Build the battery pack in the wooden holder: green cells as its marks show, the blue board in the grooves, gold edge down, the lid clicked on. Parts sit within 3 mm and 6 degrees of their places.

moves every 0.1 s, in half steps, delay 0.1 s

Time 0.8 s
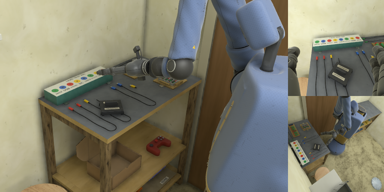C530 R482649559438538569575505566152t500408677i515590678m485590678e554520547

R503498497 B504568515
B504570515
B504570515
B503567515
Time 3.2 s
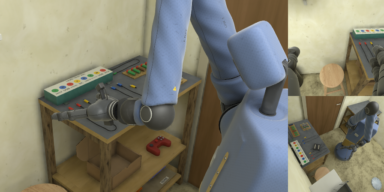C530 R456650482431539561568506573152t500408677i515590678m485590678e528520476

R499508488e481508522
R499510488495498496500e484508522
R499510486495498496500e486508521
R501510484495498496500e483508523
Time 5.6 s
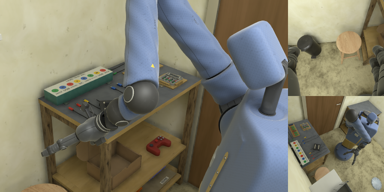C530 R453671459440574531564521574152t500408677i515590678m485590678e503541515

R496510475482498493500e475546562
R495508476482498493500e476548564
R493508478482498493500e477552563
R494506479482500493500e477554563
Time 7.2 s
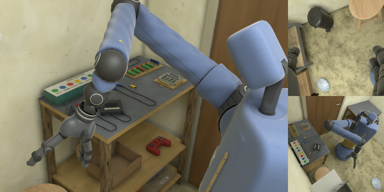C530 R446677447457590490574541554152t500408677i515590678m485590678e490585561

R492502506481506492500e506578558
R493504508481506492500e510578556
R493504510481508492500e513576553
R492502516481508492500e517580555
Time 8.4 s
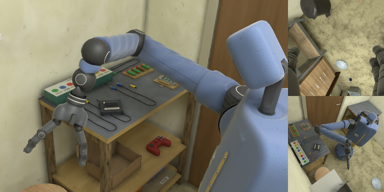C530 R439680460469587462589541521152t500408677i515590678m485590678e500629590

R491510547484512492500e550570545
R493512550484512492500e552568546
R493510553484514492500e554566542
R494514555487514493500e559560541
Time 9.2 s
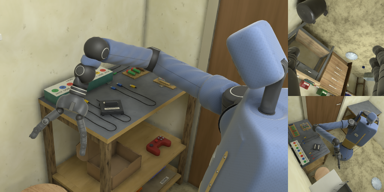C530 R436686484471581449595532495152t500408677i515590678m485590678e520654606

R502516569490514493500e570546532
R505518572490516493500e570542529
R507518575491516494500e572536528
R509520578492516493500e573534527
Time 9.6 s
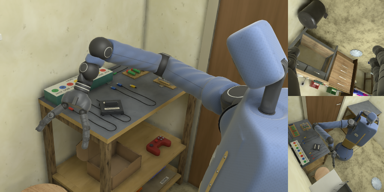C530 R436690499469578446595526483152t500408677i515590678m485590678e534663612

R512518579492516493500e575528526
R512518579494516495500e577522525
R516516581494516495500e578518523
R519516581494514495500e580514522
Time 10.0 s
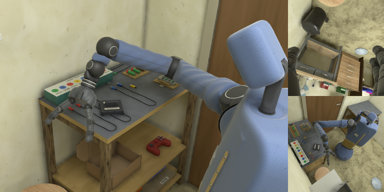C530 R438695516466576445593521471152t500408677i515590678m485590678e549669618

R522516581495514494500e579510521
R522514581496516495500e573506517
R525512582498516494500e572504515
R527510582499514496500e575494516
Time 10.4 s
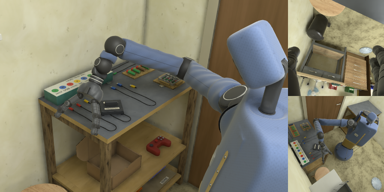C530 R442699534463576446590515460152t500408677i515590678m485590678e564671622

R529508581499514496500e574490514
R531506580499514496500e570488512
R531504580499514496500e566486510
R532502579501514494500e564482509
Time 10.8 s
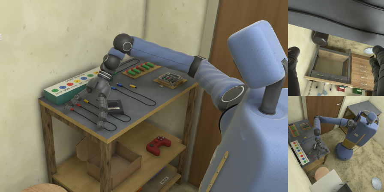C530 R448701552460576449586512451152t500408677i515590678m485590678e579669625

R535500579502512496500e563478507
R533496580504512495500e560472507
R532494581504512495500e558466506
R532492581505512496500e556464505
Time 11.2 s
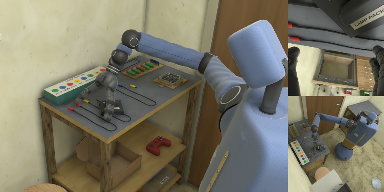C530 R455701569459578453582509443152t500408677i515590678m485590678e592665626

R532490584505512496500e555460503
R531488587506512495500e550452502
R531484590508512497500e548450501
R530482593508512497500e541452501
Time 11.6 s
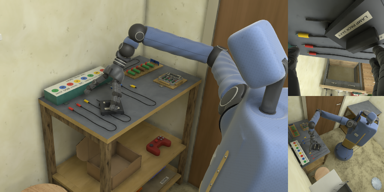C530 R461700588457581459577509437152t500408677i515590678m485590678e603656627

R529478594508512497500e539446498
R529474594510512497500e532442496
R528470592512512499500e529440498
R525466589512510499500e525442493
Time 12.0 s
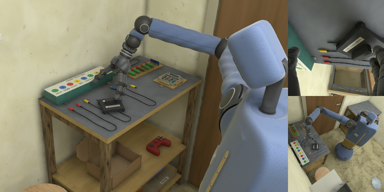C530 R467696608456584467572511431152t500408677i515591678m485590678e611644627

R524462587512510499500e520440493
R524460585512508496500e514440495
R523456583512508496500e510434493
R518448579513508497500e504432492
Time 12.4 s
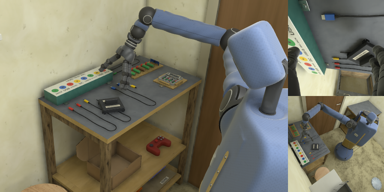C530 R472689627455586476568515428152t500408677i515591678m485590678e616632626

R515454569513506497500e501440492
R514454565513504497500
R513456560513504497500
R512460556515504496500
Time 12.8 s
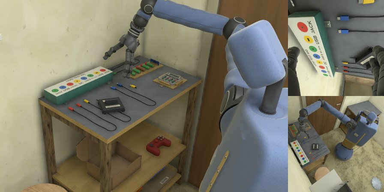C530 R475680642456589485565520427152t500408677i515591678m485590678e616618624

R512466552514504495500e483448491
R509472548514504492500e480450490
R512482546513502490500e476454491
R514490542514502489500e474454489
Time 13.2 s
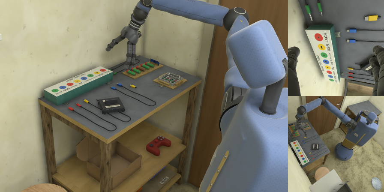C530 R477675654461592495565524427152t500408677i515591678m485590678e614606622

R518498539515502486500e473460491
R520506540515502486500
R522514539513502485500
R525518536514502482500
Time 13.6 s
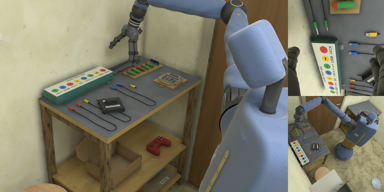C530 R481676663469595504566524429152t500408677i515591678m485590678e609597619

R527520535514502482500
R531522534514500482500
R534524535514500479500e460480493
R533522533514500479500
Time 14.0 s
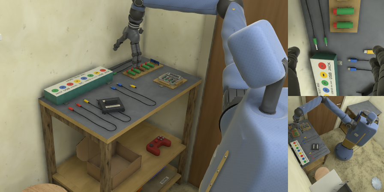C530 R487681672482598513569521431152t500408677i515591678m485590678e603590617

R531522531513500480500
R531518531513500480500
R532516529513500480500
R531514527513500480500
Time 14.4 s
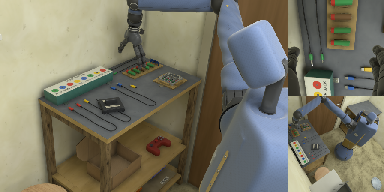C530 R493687679496598521572517433152t500408677i515591678m485590678e595585615

R531514527513500480500
R529510525511498482500
R528508524511498482500
R528506524512498483500e459498496
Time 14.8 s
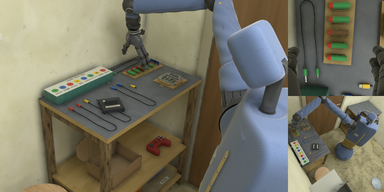C530 R500690685509595529575512434152t500408677i515591678m485590678e587581613

R524504522512498483500e458502497
R523504520509498483500
R520502520509498483500
R519500518511498484500
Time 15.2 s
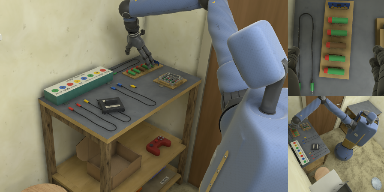C530 R505692691521591536577508436152t500408677i515591678m485590678e580579611

R521500517509498486500
R519498515509496486500
R517498515509496486500
R515498513507498487500
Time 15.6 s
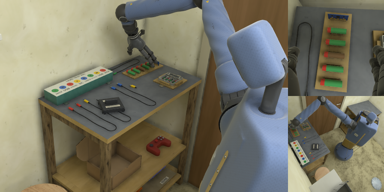C530 R509692695529586542579503439152t500408677i515591678m485590678e573577610

R514496515507498487500
R513496513507498487500
R511496512506498488500
R512494509506498488500
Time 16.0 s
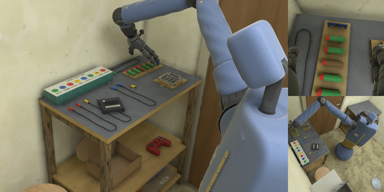C530 R511692699537581546580498440152t500408677i515591678m485590678e566577608

R510494510506496488500
R509494508507496490500
R509494508506498491500
R508494507506498491500
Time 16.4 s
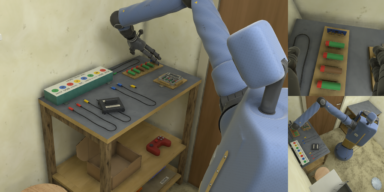C530 R513692701542576550581495441152t500408677i515591678m485590678e561577606

R505494506504498492500
R504494505504498492500
R506494505504498492500
R505496504505498494500
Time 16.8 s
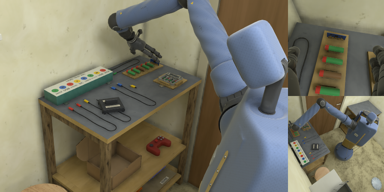C530 R514691703546572553581491442152t500408677i515591678m485590678e556577605

R505494504504498495500
R504494502504498495500
R504494502504498495500
R503494500502498496500
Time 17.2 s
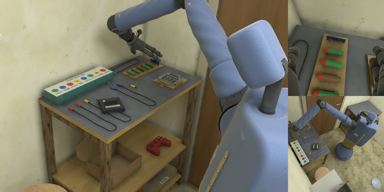C530 R515691705548568555581489443152t500408677i515591678m485590678e554577604

R503494500502500496500
R503496500502500496500
R503496500
hold
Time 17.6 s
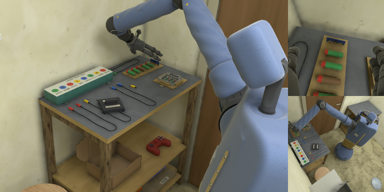C530 R515691705550566556581487443152t500408677i515591678m485590678e551578604

R504496499502500499500
R503496498
hold
hold
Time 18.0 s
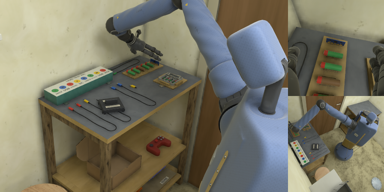C530 R516691706550565557581487443152t500408677i515591678m485590678e550578603

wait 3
R502494496
R504492495
hold
R502494496
hold
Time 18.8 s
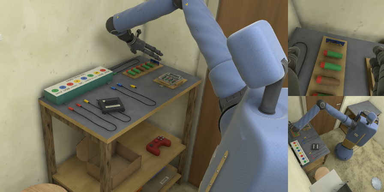C530 R516690705550565557581487443152t500408677i515591678m485590678e551577603

hold
R500508497t500507500i500493500m500494500e483512501
R499522496t500512500i500488500m500488500e468512494
R496532495500498500500t500511500i500489500m500489500e468518497
R496534495t500509499i500489499m500490499e477526503
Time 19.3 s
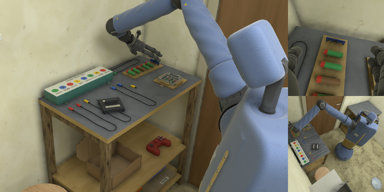C530 R516693705550566557581487443146t500415677i515583679m485584679e548577603

R500530497t500507500i500489500m500490500
R503524498t500506500i500489500m500489500
R502510496t500506500i500490500m500489500
Rt500507500i500496500m500496500
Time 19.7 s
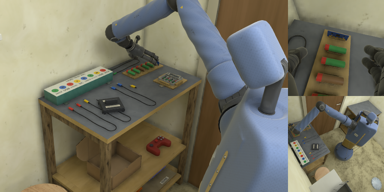C530 R515700705550565557582487444121t500426677i515569678m485570678e546580603

Rt500507500i500496500m500496500
Rt500498500i500498500
R502496499t500504501i500491500m500491500
Rt500503500i500499500m500499500
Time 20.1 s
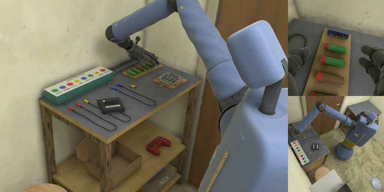C530 R515700705550565557582487444109t500432677i515563678m485564678e546580603

Rt500502500i500499500m500499500
R500508497t500500499i500499500m500499500
R503524498t500508499i500489500m500489500
R503532498t500513500i500488500m500489500
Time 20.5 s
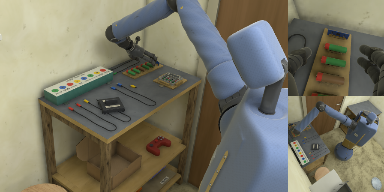C530 R515701705549566557582487444104t500434677i515560678m485561678e545581603

R502528499t500513500i500488500m500488500
R500514497t500509500i500488500m500488500
R502504496t500505500i500488500m500488500
Rt500507500i500488500m500488500
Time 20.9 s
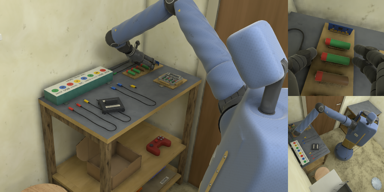C530 R515707705550565557582487444076t500447677i515546678m485547678e544584604

Rt500511500i500495500m500495500
Rt500512500i500495500m500494500
Rt500501500i500499500m500498500
Rt500506499i500494499m500493499
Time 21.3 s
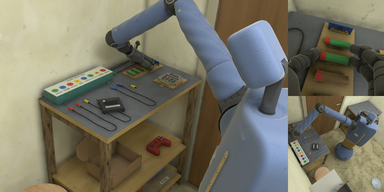C530 R515707705550565557582487444061t500454677i515536678m485539679e544585604

Rt500511498i500491498m500488498
Rt500515497i500489498m500486497
R503496498i500493498
R505482496t500517497i500494499m500484497
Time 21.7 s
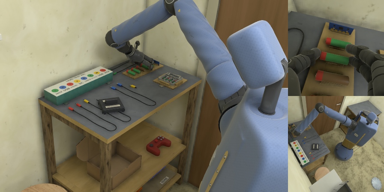C530 R515707705550565557582487444055t500456677i515528677m485538679e544585604

R506462495500502503500i500495499m500483497
R507448490496512505500m500482496e489484488
R510446487494528509500t500513497e468490481
R511450484493536510500t500512497i500501500m500483496e463504485
